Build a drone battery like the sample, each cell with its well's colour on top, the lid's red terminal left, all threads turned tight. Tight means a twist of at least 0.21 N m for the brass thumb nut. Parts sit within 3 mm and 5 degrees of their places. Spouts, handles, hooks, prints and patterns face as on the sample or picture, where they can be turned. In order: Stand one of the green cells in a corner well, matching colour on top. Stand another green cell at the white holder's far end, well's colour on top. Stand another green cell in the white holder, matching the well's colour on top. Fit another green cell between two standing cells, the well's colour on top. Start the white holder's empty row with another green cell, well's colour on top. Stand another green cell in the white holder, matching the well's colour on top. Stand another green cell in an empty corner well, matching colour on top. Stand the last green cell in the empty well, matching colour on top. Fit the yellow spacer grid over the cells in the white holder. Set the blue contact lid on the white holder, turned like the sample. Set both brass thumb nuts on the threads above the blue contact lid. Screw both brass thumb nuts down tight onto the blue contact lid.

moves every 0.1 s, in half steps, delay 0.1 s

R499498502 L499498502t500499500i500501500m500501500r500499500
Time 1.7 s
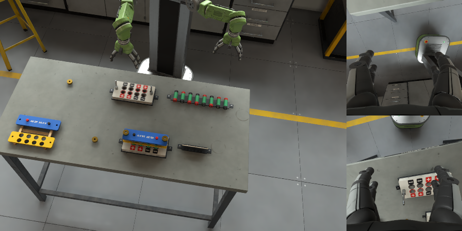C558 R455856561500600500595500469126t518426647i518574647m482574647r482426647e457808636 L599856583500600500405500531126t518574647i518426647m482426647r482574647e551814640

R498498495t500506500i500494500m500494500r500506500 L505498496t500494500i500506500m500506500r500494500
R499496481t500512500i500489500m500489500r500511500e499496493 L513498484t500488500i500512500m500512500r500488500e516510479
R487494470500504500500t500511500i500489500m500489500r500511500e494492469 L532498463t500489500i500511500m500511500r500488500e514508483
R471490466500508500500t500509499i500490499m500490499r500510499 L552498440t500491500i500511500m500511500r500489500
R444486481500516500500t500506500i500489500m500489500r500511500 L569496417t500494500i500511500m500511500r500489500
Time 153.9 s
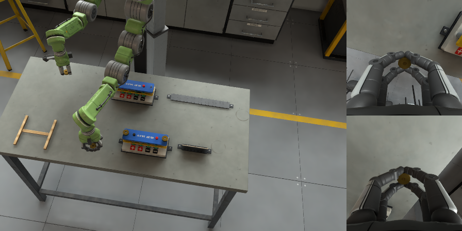C558 R375859544500600500464500593000t519494645i518506645m482505645r482494645e400816615 L425859434500600499599500517000t519507645i518493644m482495645r482507645e452812507

R406472525500430500500t499504498i500493497m500494497r500508497 L446474589501458498500
R391486531500418500500t499503499i500495498m500496498r500506498 L435488604501452498500
R390494533500414500500t499501499i500497499m500498499r500504498e456482494 L431498612501448498500
R399494529499422502500t499501500i500498500m500499500r500502499 L430498614502446501500
R422496521499440502500t499500500i500499500m500499500r500501500 L430498614502446501500
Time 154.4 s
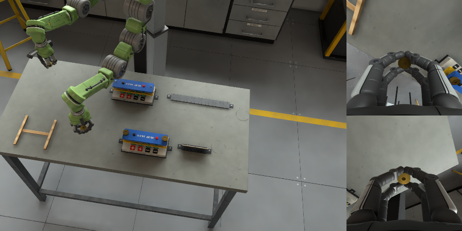C558 R350854550501600500415501553000t519493645i518506645m482506645r482493645e390810613 L410854458500600499585500553000t519507645i518493644m482495645r482507645e447819522

R450496516499458502500i500499500m500499500 L430498614503444499500
R474496510499476502500i500499500m500501500r500501500 L431498612503444499500i500510496m500511495r500488495
R490496506499490502500t499500500i500501500 L432498613502446501500
Rr500501500 L432498613502448501500t499493497
Rt500499500r500499500 L431498612503446499500m500510495r500489495
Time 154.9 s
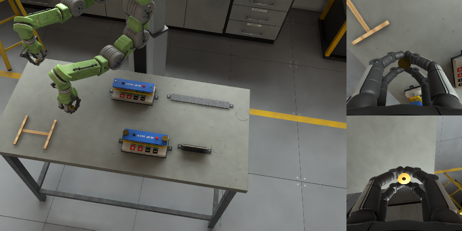C558 R340854553500600500404500529000t519492646i518508646m482508646r482492646e387808613 L392854486500600499551501586000t519507645i518493645m482495645r482507645e443820538

L435498604503450499500t500494498i500509496m500509496r500490496
L444498592502456501500t500495498r500491496
L457498572500466500500i500508497m500508497
Rt499501500i500499500m500499500r500502500 L471496548500476500500t499496498i500507498m500506497r500492497
Ri500498499m500498499r500503499 L485498526502486501500i500505498m500505498r500494498
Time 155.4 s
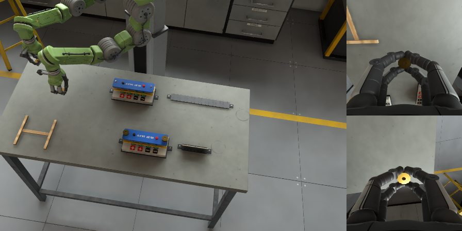C558 R340854553500600500404500529000t519492646i518508646m482508646r482492646e387808613 L377854509501600500515500599000t519507645i518493645m482495645r482507645e438819547

Rt499502500i500497499 Lt499497499i500505498m500504498r500495498
Rt500501499i500498499r500502499 L501498503t499498499i500503498m500503498r500496498
Rt500501500i500499500m500499500r500501500 Li500503499m500502499r500496499
Rt499500500 Lt500499499i500502499r500497499
Rt499500500m500500501 Lt500498499i500503499m500503499r500496499
